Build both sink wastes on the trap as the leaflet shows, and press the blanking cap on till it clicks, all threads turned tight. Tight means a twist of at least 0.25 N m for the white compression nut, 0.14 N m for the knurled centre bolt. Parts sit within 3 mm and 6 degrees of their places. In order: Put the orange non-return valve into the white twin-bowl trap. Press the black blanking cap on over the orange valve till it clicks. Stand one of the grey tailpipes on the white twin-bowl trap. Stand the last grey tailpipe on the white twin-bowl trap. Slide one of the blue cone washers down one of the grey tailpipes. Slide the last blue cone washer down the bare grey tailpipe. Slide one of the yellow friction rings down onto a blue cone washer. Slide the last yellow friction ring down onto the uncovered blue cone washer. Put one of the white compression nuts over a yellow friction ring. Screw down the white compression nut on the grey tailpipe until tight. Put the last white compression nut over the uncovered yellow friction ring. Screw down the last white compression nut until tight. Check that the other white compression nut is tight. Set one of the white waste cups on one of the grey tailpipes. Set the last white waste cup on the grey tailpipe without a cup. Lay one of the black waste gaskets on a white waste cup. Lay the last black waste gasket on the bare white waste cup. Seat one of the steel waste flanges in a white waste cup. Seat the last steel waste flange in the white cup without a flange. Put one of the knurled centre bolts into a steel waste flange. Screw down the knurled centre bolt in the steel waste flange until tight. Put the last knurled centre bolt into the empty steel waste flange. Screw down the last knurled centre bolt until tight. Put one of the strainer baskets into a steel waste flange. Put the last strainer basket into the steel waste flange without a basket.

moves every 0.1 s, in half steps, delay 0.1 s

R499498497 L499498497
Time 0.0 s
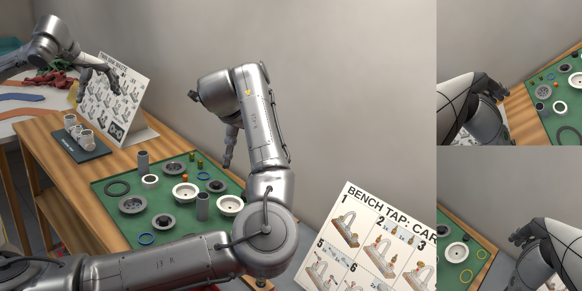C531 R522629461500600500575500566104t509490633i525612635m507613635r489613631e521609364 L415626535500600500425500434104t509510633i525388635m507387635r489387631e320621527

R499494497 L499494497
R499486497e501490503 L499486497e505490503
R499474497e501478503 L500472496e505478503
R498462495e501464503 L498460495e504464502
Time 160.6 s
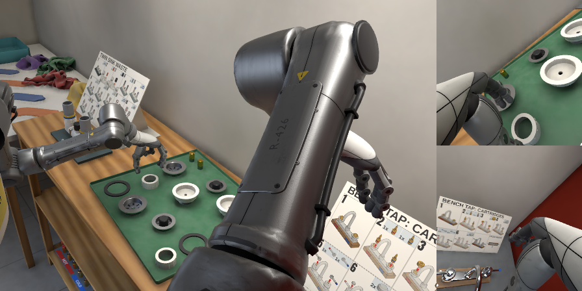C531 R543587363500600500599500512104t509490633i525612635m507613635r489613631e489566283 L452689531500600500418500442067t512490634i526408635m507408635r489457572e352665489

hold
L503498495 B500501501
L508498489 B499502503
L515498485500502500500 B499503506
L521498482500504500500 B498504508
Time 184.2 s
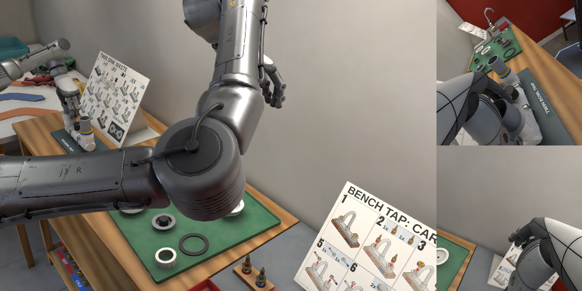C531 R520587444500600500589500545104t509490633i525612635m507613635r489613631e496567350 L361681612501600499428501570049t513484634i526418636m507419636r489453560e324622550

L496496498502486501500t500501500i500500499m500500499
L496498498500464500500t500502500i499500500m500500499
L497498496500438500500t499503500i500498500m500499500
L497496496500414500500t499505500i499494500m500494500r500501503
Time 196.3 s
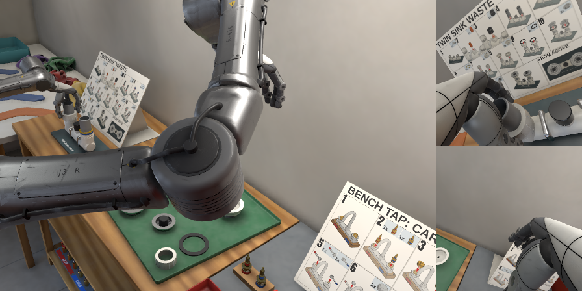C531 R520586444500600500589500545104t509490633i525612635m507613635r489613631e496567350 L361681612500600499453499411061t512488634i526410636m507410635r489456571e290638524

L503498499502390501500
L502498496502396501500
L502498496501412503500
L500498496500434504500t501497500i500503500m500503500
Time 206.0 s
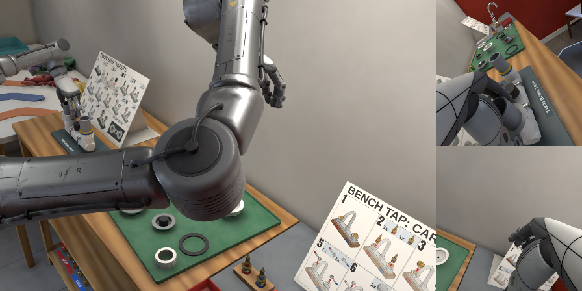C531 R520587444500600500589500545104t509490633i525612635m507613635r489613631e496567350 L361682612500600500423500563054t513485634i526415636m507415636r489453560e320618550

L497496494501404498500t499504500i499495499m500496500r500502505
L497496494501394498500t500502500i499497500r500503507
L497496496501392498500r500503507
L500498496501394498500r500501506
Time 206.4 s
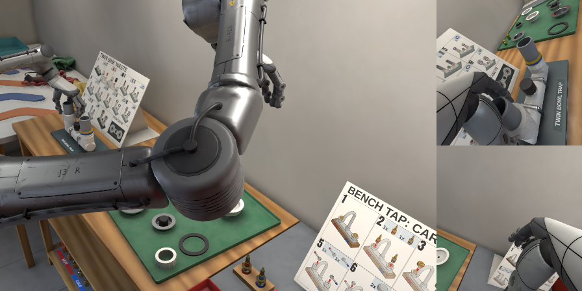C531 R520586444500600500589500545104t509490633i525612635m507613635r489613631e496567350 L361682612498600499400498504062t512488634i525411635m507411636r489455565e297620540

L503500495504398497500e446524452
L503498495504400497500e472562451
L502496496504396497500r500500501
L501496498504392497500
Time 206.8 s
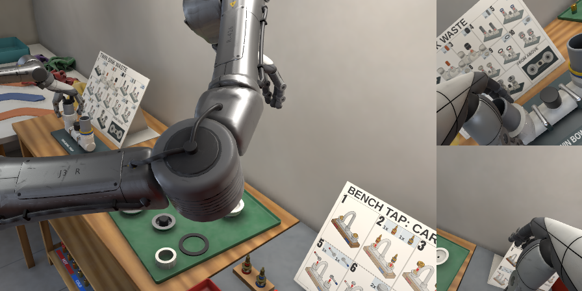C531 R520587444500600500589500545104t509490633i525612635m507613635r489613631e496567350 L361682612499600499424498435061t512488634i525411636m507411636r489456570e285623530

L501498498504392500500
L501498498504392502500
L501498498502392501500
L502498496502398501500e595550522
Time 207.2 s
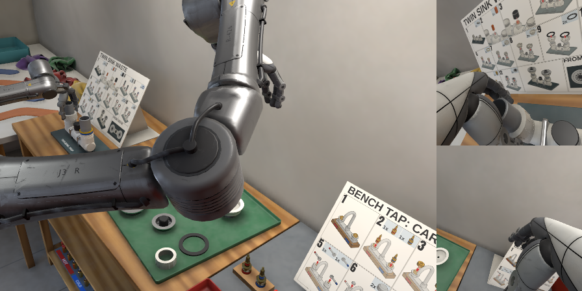C531 R520586444500600500589500545104t509490633i525612635m507613635r489613631e496567351 L361682612500600499490499400061t512488634i525411636m507411636r489457571e294640526

L502498496501410503500e588530527
L499496497501432503500t501497500i500503500m500503500
L499496497501460503500t501495500i500504500m500505500
L499498497501482503500i500504500m500505500
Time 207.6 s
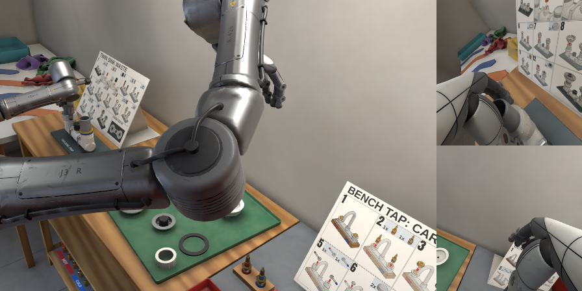C531 R520587444500600500589500545104t509490633i525612635m507613635r489613631e496567351 L361682612501600500552500414060t512487634i525411636m507411636r489457571e310649529

L499498497499494502500t500501500i500505500m500505500
L497498496499504502500t500501500i500505500m500506500
L499496497499512502500i500506500m500501500
L499496497500524500500t500497500i500502499m500502499
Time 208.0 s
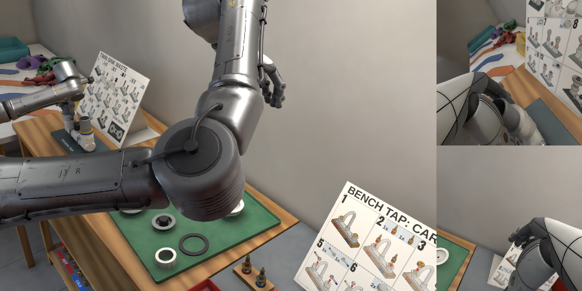C531 R520586444500600500589500545104t509490633i525612635m507613635r489613631e496567350 L361682612500600500557500418053t513486634i525417636m507416636r489457571e312649530

L500498496500544500500t501489499i500505499m500505498r500500498
L500498496500566500500t501481497i499509498m500509497r500500497e432468488
L497496496501588498500t501479497i499511499m500510498r500500497
L497496496501602498500t501479497i499512498m500511498r500500497
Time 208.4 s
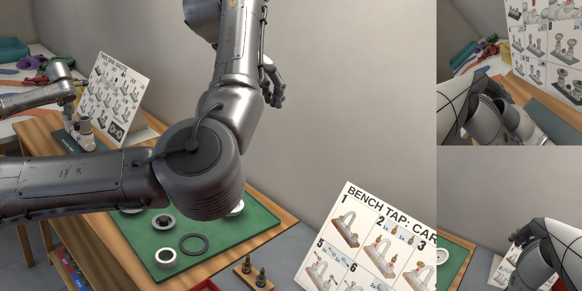C531 R520587444500600500589500545104t509490633i525612635m507613635r489613631e496567350 L361682612499600500530500405050t513484634i526418635m506418635r489457569e303645528

L497496496501608498500t501479497r500500497
L499496497499610497500t501479497r500500497
L497496496499606497500t501479496r500500497
L497498496499602497500t501479496r500499497
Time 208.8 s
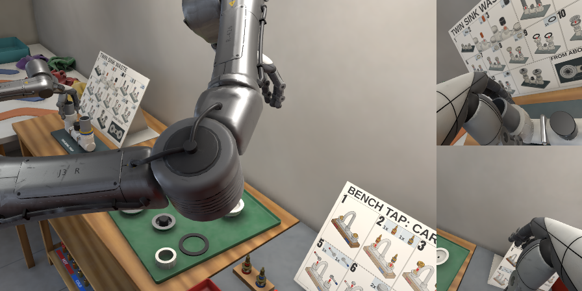C531 R520586444500600500589500545104t509490633i525612635m507613635r489613631e496567350 L361682612499600500456499410049t513484634i526419635m507418635r489457565e287631527

L496498498499598497500t501479496r500499497e508426539
L496496500500596500500t501479496
L496496500500600500500t501479496r500499498
L497496501498606499500t501479496
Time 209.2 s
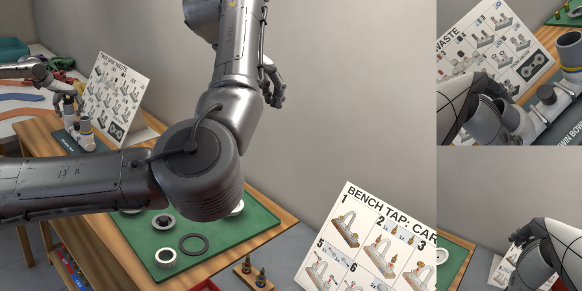C531 R520587444500600500589500545104t509490633i525612635m507613635r489613631e496567350 L361682612499600500408499462049t513483634i526419635m507418635r489456562e287616534

L499496502498610499500t501480497r500498499
L499496502498608499500t501480497
L499494502497600501500t501480497
L500494500499584502500t501481497i498513498m500511497
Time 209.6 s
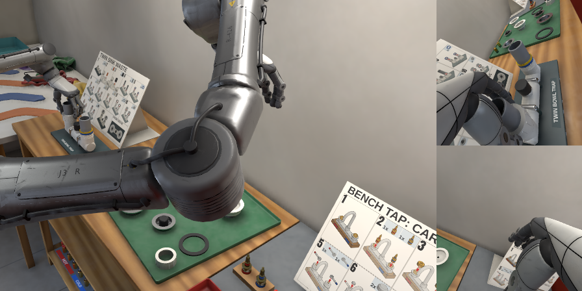C531 R520586444500600500589500545104t509490633i525612635m507613635r489613631e496567351 L361682612501600501407500537048t513482634i526418635m507418636r489454560e307618545

L499494497499552502500t500482497
Lt500482497i498515498
L497494496t500482497
Lt500482497
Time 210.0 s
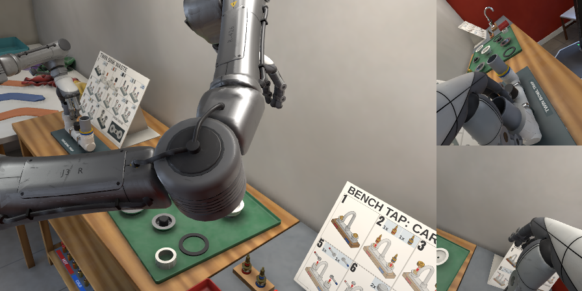C531 R520587444500600500589500545104t509490633i525612635m507613635r489613631e496567350 L361682612501600500428501570048t513482634i526417636m507418636r489453560e322617551

L498496495500500500500t500482497i499515497
Lt500482497
Lt500481497
Lt500481496m500510497
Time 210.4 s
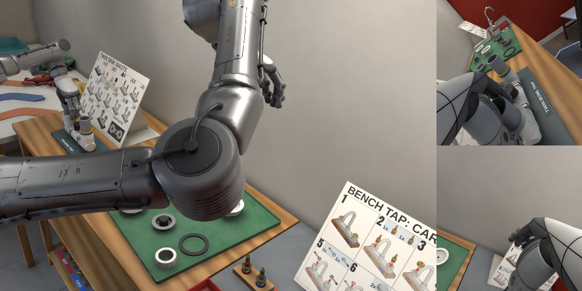C531 R520587444500600500589500545104t509490633i525612635m507613635r489613631e496567350 L361682612501600500428501569048t513483634i526418636m506419636r489453560e322617551

L498496495500500500500t500481496
Lt500481496
Lt500480497i498513498
Lt500480497
Lt500481497m500509498
Lt500491499i500506499m500504499
Lt500500499i501500500m501500500
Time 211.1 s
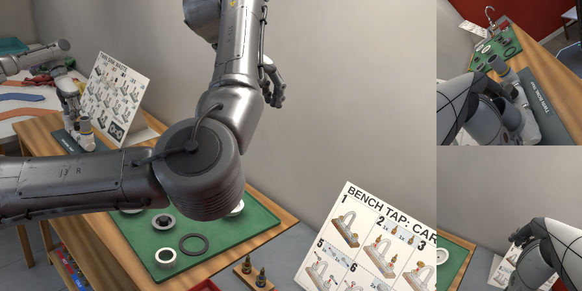C531 R520587444500600500589500545104t509490633i525612635m507613635r489613631e496567350 L361682612501600499428501569049t513483634i525418636m506419636r489453560e322617551

Lt500501500m500499500
Li500499500
Lt500501500m500499500
Lt500501500i500499500m500499500
Lt499505500i500494500m500494500r500501501
Lt499506500i500492499m500490499r500502505
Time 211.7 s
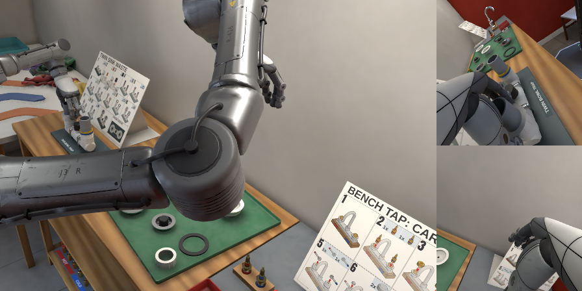C531 R520587444500600500589500545104t509490633i525612635m507613635r489613631e496567350 L361682612501600499428501569054t513486634i526415636m506416636r489453560e322617551

Lt499503500i499494499m500492499r500501506
Li500498500m501497500r500501506
Lr500501506
hold
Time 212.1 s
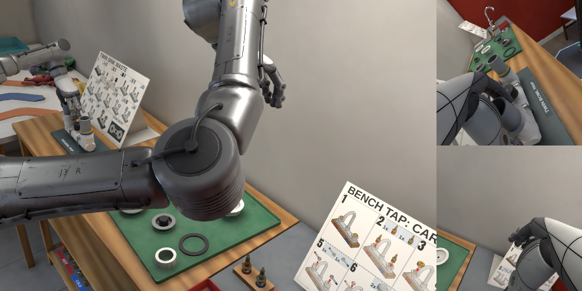C531 R520587444500600500589500545104t509490633i525612635m507613635r489613631e496567350 L361682612501600499428501569066t512490634i526408635m507408635r489455567e322617551

Lm500501500r500501503
hold
hold
L498484499502502501500
L496468498
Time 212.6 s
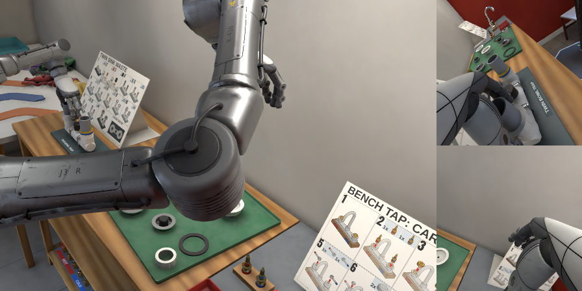C531 R520587444500600500589500545104t509490633i525612635m507613635r489613631e496567350 L361682612501600499428501569065t512490634i526409636m507409635r490457571e322617551

L496450498
L501438494
L515422490500498500500
L533418482500496500500t500501500i500499500m500499500
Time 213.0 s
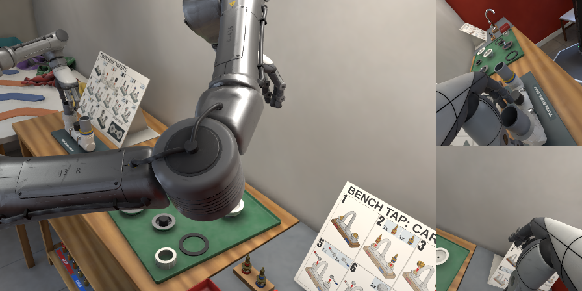C531 R520587444500600500589500545104t509490633i525612635m507613635r489613631e496567350 L362671612500600500428500570065t512490634i526409636m507409635r490457571e319613551

L560434469500492500500
L582460458498486499500
L595476452498484499500e501508498
L598484446498484499500e506508501
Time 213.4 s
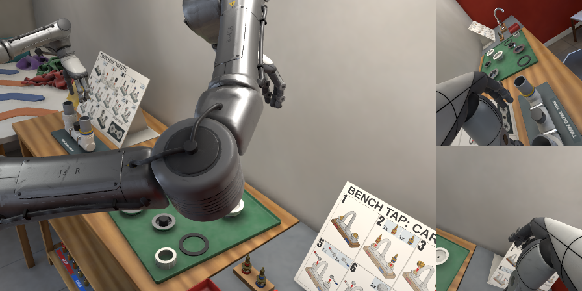C531 R520587444500600500589500545104t509490633i525612635m507613635r489613631e496567350 L375660606499600500424499564066t512490634i526408636m507408635r490457571e315610551

L595488443499484497500
L593488439499484497500
L590488435499484497500
L589490433499484497500
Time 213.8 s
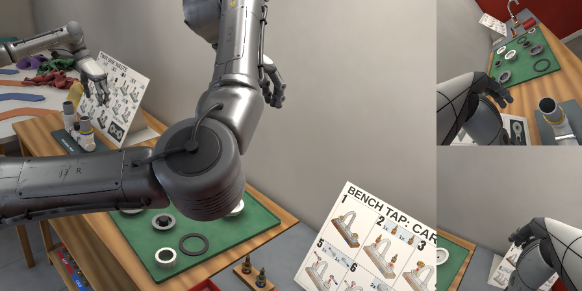C531 R520587444500600500589500545104t509490633i525612635m507613635r489613631e496567350 L395657595499600500417499555066t512490634i526408636m507408635r490457571e315611550

L586490431499484497500
L585488428501482498500
L582490424501482498500
L580496421499484497500
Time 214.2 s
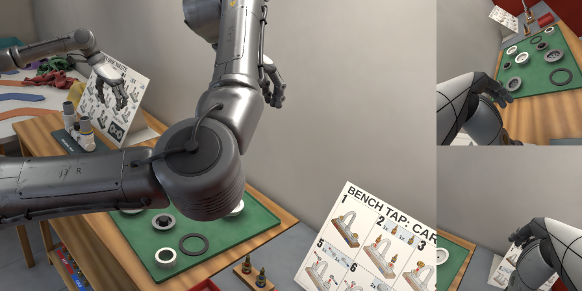C531 R520587444500600500589500545104t509490633i525612635m507613635r489613631e496567350 L413655581498600500411498545066t512490634i526408636m507408635r490457571e318614551

L578502420500484496500
L575508418501482498500
L572516414501482498500
L569520412499482497500
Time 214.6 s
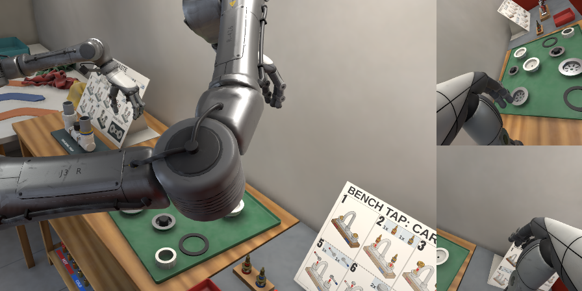C531 R520587444500600500589500545104t509490633i525612635m507613635r489613631e496567350 L430657564498600500406498533066t512490634i526408636m507408635r490457571e324619551

L565522410499482497500
L563520409501482498500
L562522408501484498500
L558522406501484498500
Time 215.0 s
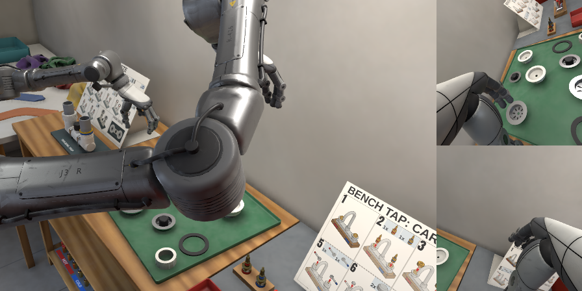C531 R520587444500600500589500545104t509490633i525612635m507613635r489613631e496567350 L443661546499600500402499521066t512490634i526408636m507408635r490457571e333627550

L555522404501482498500
L551520403501482498500
L549520402501482498500
L546522400501482498500e573566454
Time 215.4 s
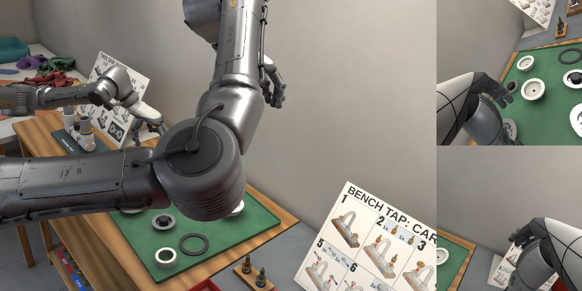C531 R520587444500600500589500545104t509490633i525612635m507613635r489613631e496567351 L455666527499600500400499508066t512490634i526408636m507408635r490457571e345638545

L541524400501482498500
L540522399500482500500
L535522398500482500500
L534522396500482500500
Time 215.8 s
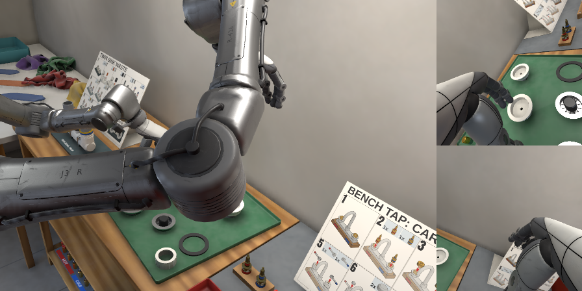C531 R520587444500600500589500545104t509490633i525612635m507613635r489613631e496567351 L464671506499600500400499494066t512490634i526408636m507408635r490457571e360651535

L530522396500484500500
L525522395500484500500
L522522393501482498500
L517522393501482498500
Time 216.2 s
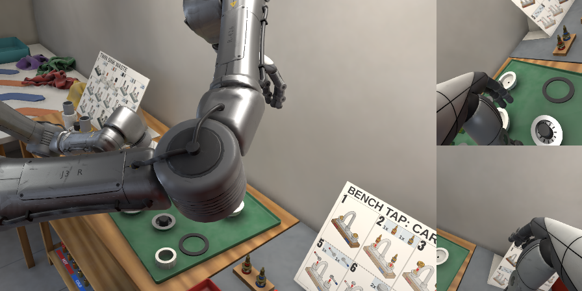C531 R520587444500600500589500545104t509490633i525612635m507613635r489613631e496567350 L471676484499600499402499481066t512490634i526408636m507408635r490457571e374661521

L513522393500482500500
L510522394500482500500
L507524396500484500500
L502524401500484500500e541506438
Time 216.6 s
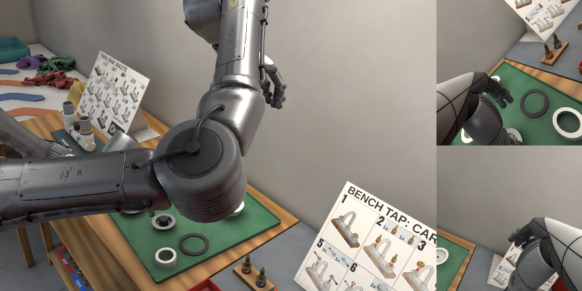C531 R520587443500600500589500545104t509490633i525612635m507613635r489613631e496567350 L474681462499600499405499468066t512490634i526408636m507408635r490457571e384668503

L499522415500486500500e539494462
L497518435500490500500e529496468
L495522459500494500500
L497522480
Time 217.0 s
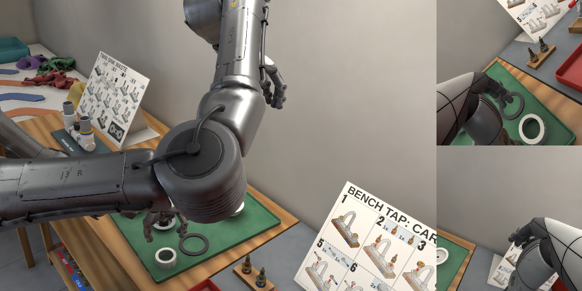C531 R520587443500600500589500545104t509490633i525612635m507613635r489613631e496567350 L474686445499600500409499459066t512490634i526408636m507408635r490457571e391669492

L497514494
hold
hold
hold
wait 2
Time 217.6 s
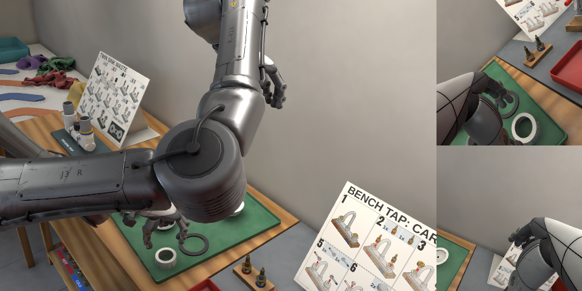C531 R520587443500600500589500545104t509490633i525612635m507613635r489613631e496567350 L474689444499600500409499459066t512490634i526408636m507408635r490457571e391670490

L496500503
L495500504
hold
hold
hold
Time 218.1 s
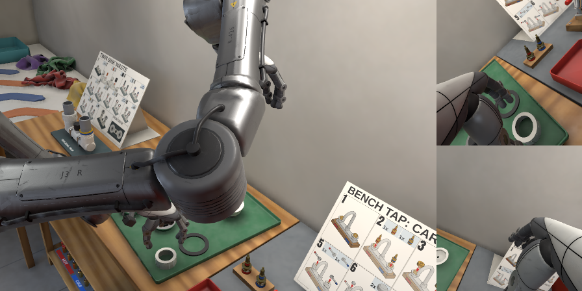C531 R520587443500600500589500545104t509490633i525612635m507613635r489613631e496567350 L474689444499600500409499459066t512490634i526408636m507408635r490457571e390670490

L500510500
L500522500
L500534500
L500540500
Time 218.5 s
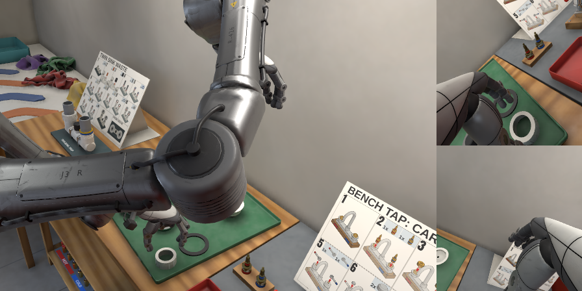C531 R520587443500600500589500545104t509490633i525612635m507613635r489613631e496567350 L474692444499600500409499459066t512490634i526408636m507408635r490457571e390671490

L498538499
L497532501
L497524501e495500504
L497516501e499498506
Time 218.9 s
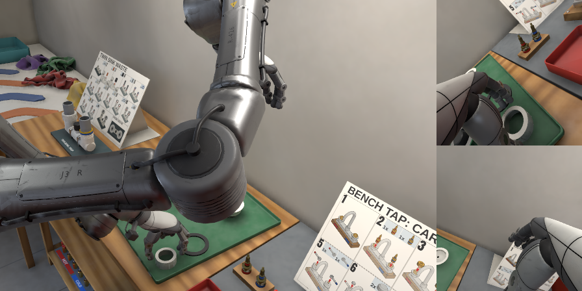C531 R520587443500600500589500545104t509490633i525612635m507613635r489613631e496567350 L475700444499600500409499459066t512490634i526408636m507408635r490457571e387672489

L497508501
hold
hold
Lt500497500i500502500m500502500
Lt501494501i500505500m500505500
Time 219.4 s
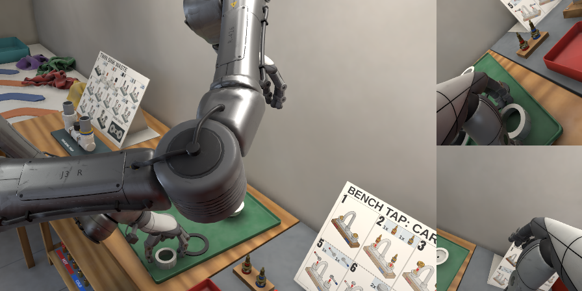C531 R520587443500600500589500545104t509490633i525612635m507613635r489613631e496567350 L475702444499600500409499459066t512490634i526408636m507408635r490457571e386672490

hold
Lt501495500i500505500m500505500
Lt501497500i500505500m500505500
Lt501497500i500505500m500505500
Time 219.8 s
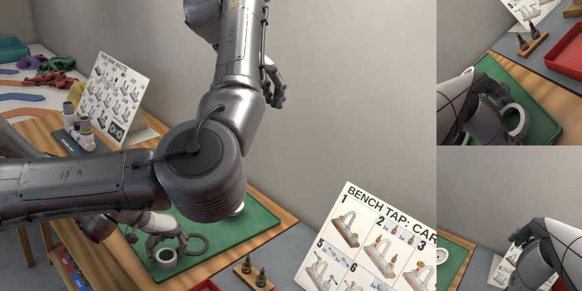C531 R520587443500600500589500545104t509490633i525612635m507613635r489613631e496567350 L475702444499600500409499459054t513484634i526414636m507414635r490457571e386672490

Lt500501500i500505500m500501500
Lt500498500i499501500m500501500
Lt501491499i499503499m500503499r500500499
Lt501485498i499505499m500506498r500500497
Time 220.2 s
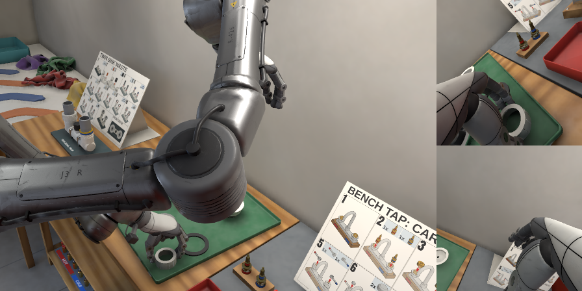C531 R520587443500600500589500545104t509490633i525612635m507613635r489613631e496567350 L475702444499600500409499459053t513485634i526417636m507416636r490457571e386672490

Lt501484498i499507499m500507498
Lt501485498i499508499m500508498r500500497
Lt501485498r500500497
Lt501485498r500500497
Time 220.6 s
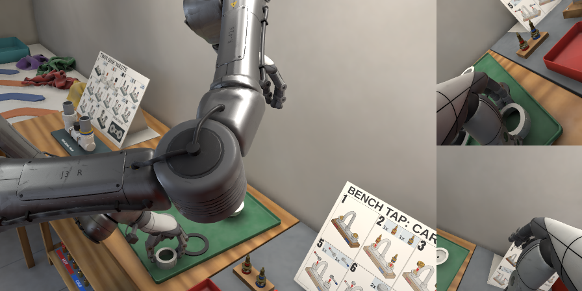C531 R520587443500600500589500545104t509490633i525612635m507613635r489613631e496567350 L475702444499600500409499459050t513483634i526417635m507416635r490457568e386672490

Lt501485498r500500497
L497496501t501485498r500499497
L497484501t501485498r500499497
L498472504t501485498r500499497
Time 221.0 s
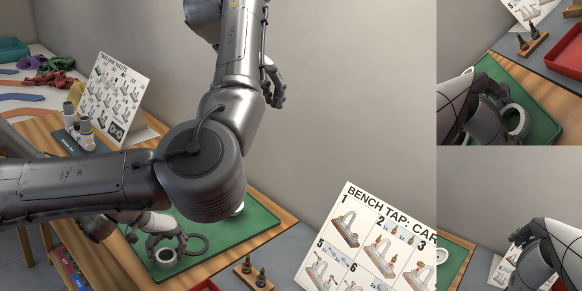C531 R520587443500600500589500545104t509490633i525612635m507613635r489613631e496567350 L474701444499600500409499459050t513483634i526417635m507416635r490456564e386672490

L503462520500496500500t500485498
L509456542500494500500t500485498r500499498
L514454567500490500500t500485498r499498499
L516454587500488500500t500485498i500507499e510478544
